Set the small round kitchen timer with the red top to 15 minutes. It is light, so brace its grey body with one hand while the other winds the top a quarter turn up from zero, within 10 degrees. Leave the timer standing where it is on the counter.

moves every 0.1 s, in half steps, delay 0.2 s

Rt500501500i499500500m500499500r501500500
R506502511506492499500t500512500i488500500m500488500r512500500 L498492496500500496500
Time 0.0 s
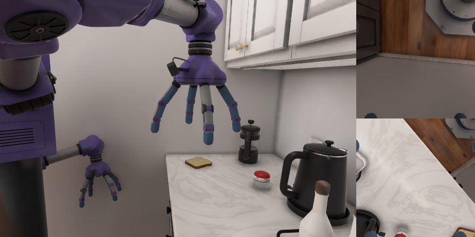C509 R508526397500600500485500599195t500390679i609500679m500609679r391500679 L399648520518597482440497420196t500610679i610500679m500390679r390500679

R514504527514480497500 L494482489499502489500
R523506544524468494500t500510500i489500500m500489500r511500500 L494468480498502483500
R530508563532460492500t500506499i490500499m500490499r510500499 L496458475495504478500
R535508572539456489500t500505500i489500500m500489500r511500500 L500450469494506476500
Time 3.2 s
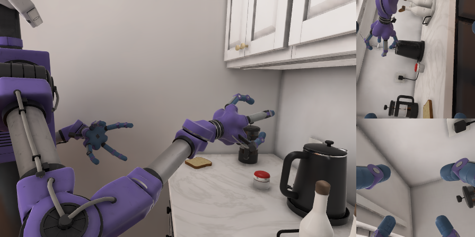C509 R564528444586493550457542580099t500440679i560500679m500559679r441500679 L426562487583501445454556431196t500610679i610500679m500390679r390500679

R524518517473512525500 L499440503492500472500
R525522527467506528500 L498440505492500472500
R525528532461498529500 L495442507492500472500
R523530531457492526500 L492442506492498472500
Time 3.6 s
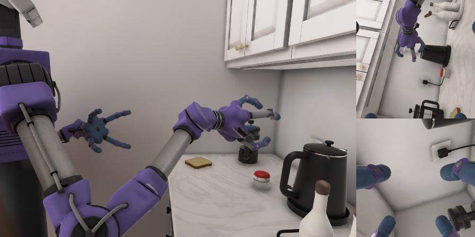C509 R570533446590517541457550575099t500440679i560500679m500559679r441500679 L426549488582482446465560428196t500610679i610500679m500390679r390500679

R520534530455486526500 L491442509492498472500
R517536532452482525500 L489442510492498472500
R512540532452478525500 L489442513492498472500
R506542529451474523500 L484442513492496472500
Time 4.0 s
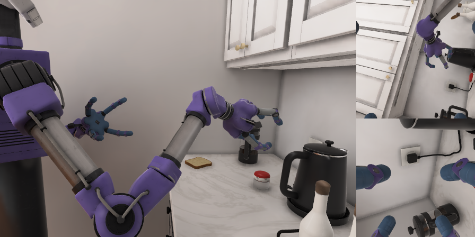C509 R573540452582542539442560555099t500440679i560500679m500559679r441500679 L425537489578466448477562425196t500610679i610500679m500390679r390500679

R504548525451472523500 L484442513493496474500
R501550524451470523500 L483444515493496474500
R498550521451466523500 L481444516495496473500
R497550515453466522500 L481444516495496473500
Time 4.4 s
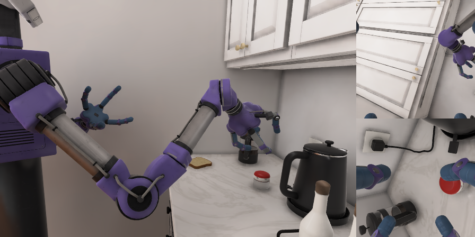C509 R574551458565568534425563519099t500440679i560500679m500559679r441500679 L421525492571449452491561422196t500610679i610500679m500390679r390500679

R495546512459468521500 L481450516494496476500
R494540510466470517500 L483458515494496480500
R495528503473476514500 L485466510496496484500
R496520502480484510500 L488476508498496488500
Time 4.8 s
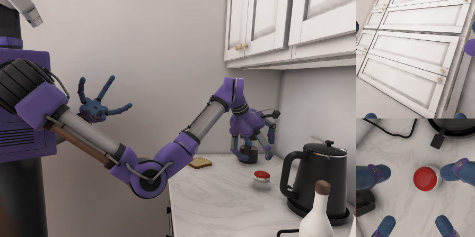C509 R572562461546585523416551480099t500440679i560500679m500559679r441500679 L417513496563436456504559419196t500610679i610500679m500390679r390500679

R498512501489492506500 L494486505498498492500
hold
hold
R500500500500500500500
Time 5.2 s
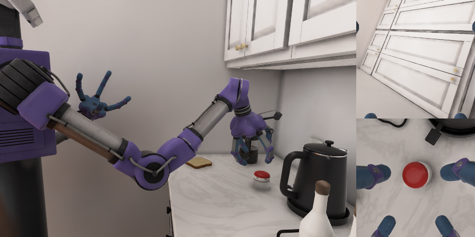C509 R571566461539590517416543466099t500440679i560500679m500559679r441500679 L415508497558430458510557419196t500610679i610500679m500390679r390500679

R500500500
R510506502498500505500t500511500i489500500m500489500r511500500
R523518506496500513500t500502500i496500499m500496499r504500499
R535532511496500522500t500506499i489500498m500489498r510500498
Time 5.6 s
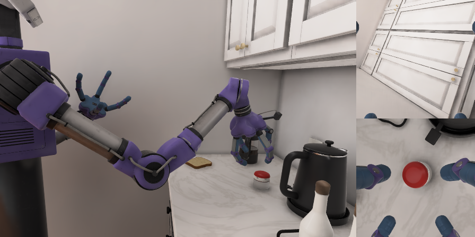C509 R571566461538591517416542465099t500440679i559500679m500559679r441500679 L415508497558430458510557419196t500610679i610500679m500390679r390500679

R536542513495498525500t500504500i495500500m500495500r505500500
R533546512495498525500t500504501r503500501
R526548511494500523500t500503501i498500501r502500501
R521548510495500521500t500502500i497500500m500497500r503500500
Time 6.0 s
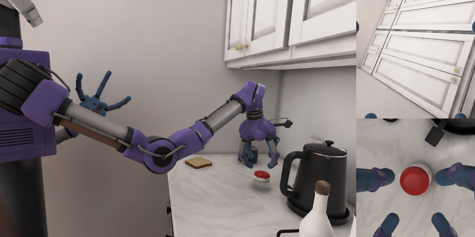C509 R578573463523596514411526463081t500449678i549500678m500549678r450500678 L415508497558430458510557419196t500610679i610500679m500390679r390500679

R515548508496500518500t500507498i489500497m500489497r511500497
R513546507497500515500t500502500i501500500m500501500r501500500
R507538505498500510500i502500500m500503500
R504528503500500504500
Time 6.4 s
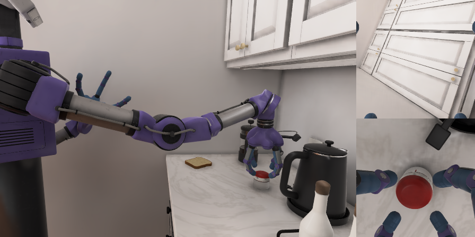C509 R581585465505599510408509462069t500454678i543500677m500542678r457500677 L415508497558430458510557419196t500610679i610500679m500390679r390500679

Rr497500501
R503504501
hold
hold
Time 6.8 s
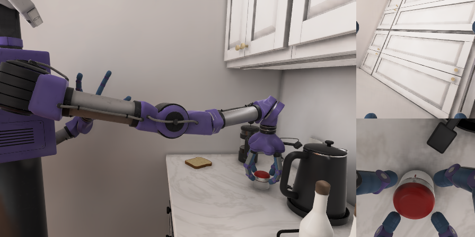C509 R582588465503599510408507462077t500452679i548500678m500548679r452500679 L415508497558430458510557419196t500610679i610500679m500390679r390500679

Rt500501500r501500500 L502502499
R501500502t500505500i496500500m500496500r505500500 L512506501503494505500
L527510500506488511500
Rt500505500m500496500r505500500 L544516498514486518500
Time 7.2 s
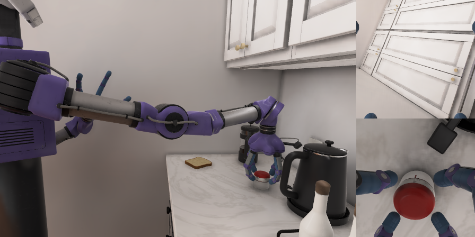C509 R582589465503599510408507462075t500454679i547500678m500548679r453500679 L416509497560431459510558419196t500610679i610500679m500390679r390500679

Rt500505500i496500500m500496500r505500500 L555518489522488520500
Rt500505500i496500501m500496501r505500500 L549504477534498514500
R500502500t500505500m500496501r500500499 L535480459545508504500
Rt500505500i496500500m500495500r499500500 L516458456545514495500
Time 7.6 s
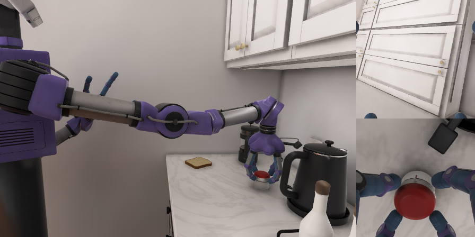C509 R582588466503599510408507462063t500460679i542500679m500543679r458500679 L426512495570445454509570430196t500610679i610500679m500390679r390500679

R500500500t500500499i494500500m500494500 L503442458541516488500
Rt500499499m500498499 L499436462537514485500
Ri495500500 L500438469536512483500
Rt500505499i497500498m500494498r505500498 L500442473535508484500
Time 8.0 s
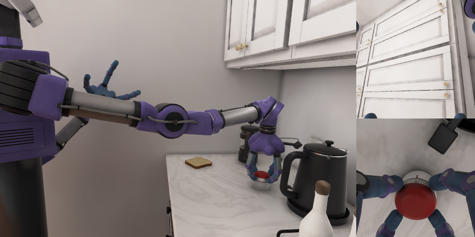C509 R582588466503599510408507462059t500461679i538500679m500540680r457500679 L428502485560457433509588453196t500610679i610500679m500390679r390500679

Rt500509497i490500495m500487495r512500496 L500444478535504484500
Rt500513495i484500492m500481492r518500493 L502444481536500483500
R500500500t500513495i483500492m500480492r518500493 L502442483536496483500
Ri484500493 L503438485537492485500
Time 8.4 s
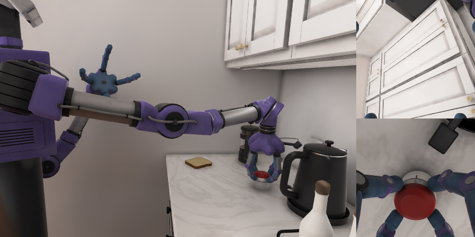C509 R582589466503599510408507462056t500463678i536500678m500539679r459500678 L428490480554470421519595477196t500610679i610500679m500390679r390500679

Rr516500494 L504432487538490483500
L509426491538484483500
L513422495534480483500
L531416504528476488500
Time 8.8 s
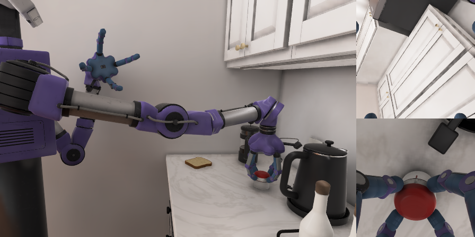C509 R582589466503599510408507462056t500463678i535500678m500538678r460500678 L429477477557486419531595506196t500610679i610500679m500390679r390500679

L555414519521472493500
L582420528515476503500
L607436528509484513500
L626454525507492521500
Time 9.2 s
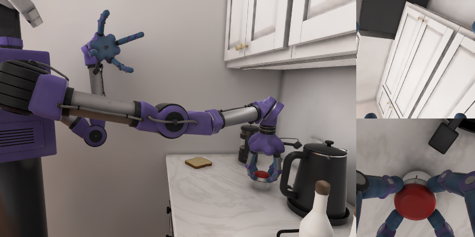C509 R582589466503599510408507462056t500463678i535500678m500538678r460500678 L438461480568496427533591526196t500610679i610500679m500390679r390500679

L634468521507498526500
L634484516508500528500
L635502513507500530500
L632522508504502534500
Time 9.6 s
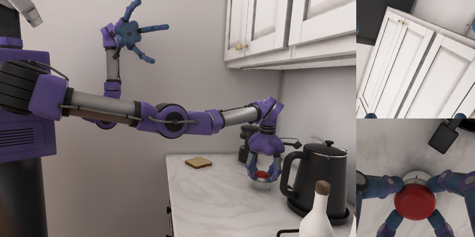C509 R582589466503599510408507462056t500463678i535500678m500538678r460500678 L467452485569515429515593534196t500610679i610500679m500390679r390500679

L630542503501504538500
L623560499500506538500
Rt500513495i485501494m501481493 L615574497495508539500
L605588495491510539500
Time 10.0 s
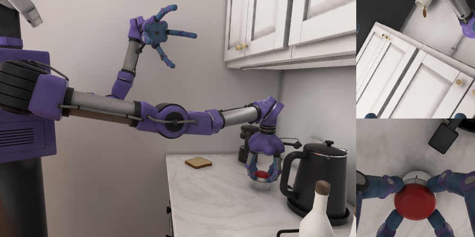C509 R582589466503599510408507462056t500463678i535500678m500538678r460500678 L491458486561532428495593537196t500610679i610500679m500390679r390500679

L596600493489508539500
L585612490486508539500
L574622487483506538500
L566628484479504538500
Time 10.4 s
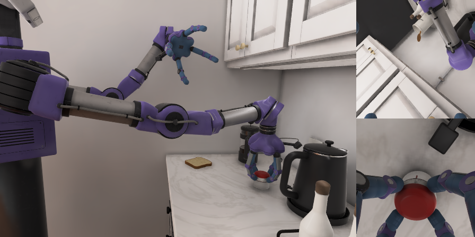C509 R582589466503599510408507462056t500463678i536500678m500539679r460500678 L511476484544543421471590533196t500610679i610500679m500390679r390500679

L558632481474502536500
L553636480465498536500
L550638479458492537500
L547634482454484537500
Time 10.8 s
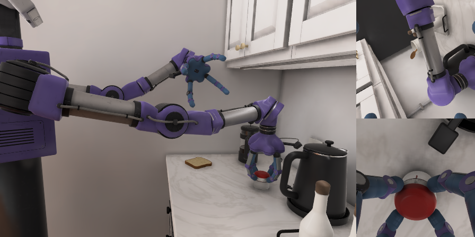C509 R582589466503599510408507462056t500463678i536500678m500539679r460501678 L524502480529539413449583521196t500610679i610500679m500390679r390500679

L547626487452478538500
L545622495449474537500
L543618505449470536500
L540618517448466534500
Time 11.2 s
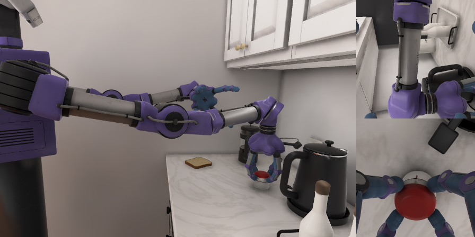C509 R582589466503599510408507462056t500463678i536500678m500539679r460501678 L534527476530517406427568489196t500610679i610500679m500390679r390500679

L540616529449464533500
L535612538453462531500
L531602543457464526500
L524588542462468522500
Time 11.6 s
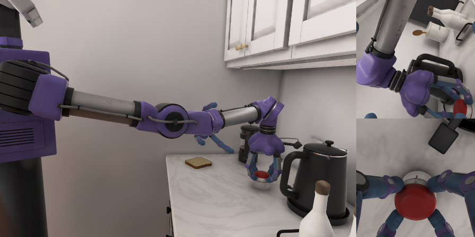C509 R582589466503599510408507462056t500463678i536500678m500539679r460501678 L542548480549493413421538452196t500610679i610500679m500390679r390500679

Rm500480492 L520574539470472520500
L515564533475476517500
L512552528480480513500
L508540520485484510500
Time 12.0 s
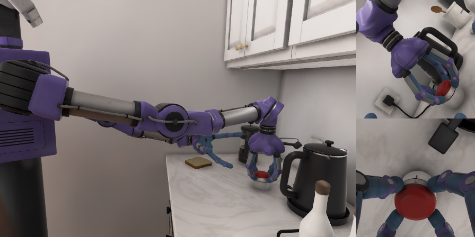C509 R582589466503599510408507462056t500463678i536500678m500539679r460501678 L548565490569482430430510429196t500610679i610500679m500390679r390500679

Ri485502495 L507526514490488507500
L504518507
hold
hold
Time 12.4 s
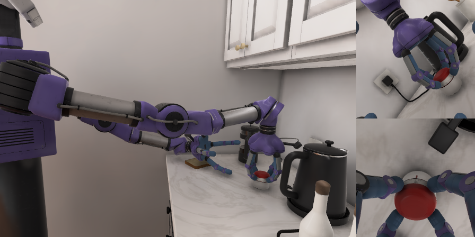C509 R582589466503599510408507462056t500464678i536500678m500539679r460501678 L549571493575480437436501423196t500610679i610500679m500390679r390500679

hold
R498498501
R497494504
R488494511
R475494522
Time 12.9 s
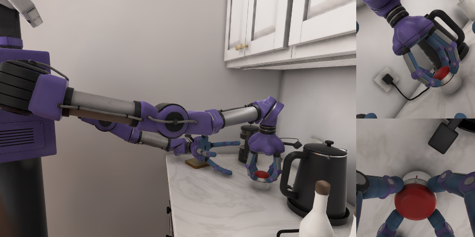C509 R582589466503599510408507462056t500464678i536500679m500539679r460500678 L549571493575480437436501423196t500610679i610500679m500390679r390500679

R462500531
R455498539
R451498541
R451498541
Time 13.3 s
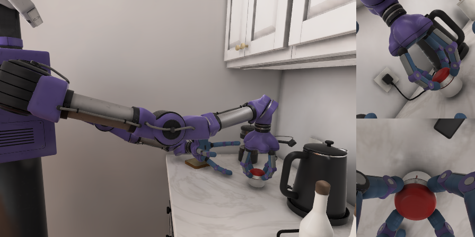C509 R576588471504599510408507462056t500464678i536500679m500539679r460500678 L549571493575480437436501423196t500610679i610500679m500390679r390500679

R454500537
R459500535
R469500527
R477500521
